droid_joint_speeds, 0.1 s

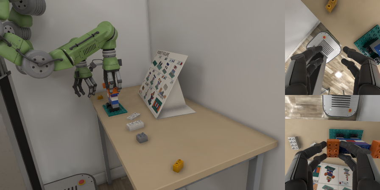R joints -18 -36 69 81 119 150 42, 377 -98 129, -1 1 -100, -7 100 1, 30, tips 18 -21 146, 18 25 146, -18 23 147, -18 -23 146. L joints -30 -41 36 115 124 143 -70, 264 92 76, 0 0 -100, 72 -70 0, 51, tips 18 33 147, 18 -33 147, -18 -33 147, -18 32 146. Torso joints 725. Base. Camera 199 -948 363, 34 89 -31, 92 -38 -8

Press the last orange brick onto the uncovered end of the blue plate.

[0.01, -0.07, 0.18, -0.07, -0.10, 0.12, -0.11, 0.66, 0.000, -0.058, 0.004, 0.000, 0.054, 0.004, 0.000, 0.054, 0.004, 0.000, -0.054, 0.003, 0.00, 0.00, 0.00, 0.00, 0.00, 0.00, 0.01, 0.60, 0.000, 0.000, 0.000, 0.000, 0.000, 0.000, 0.000, 0.000, 0.000, 0.000, 0.000, 0.000, 0.000, 0.000, 0.000, 0.00]
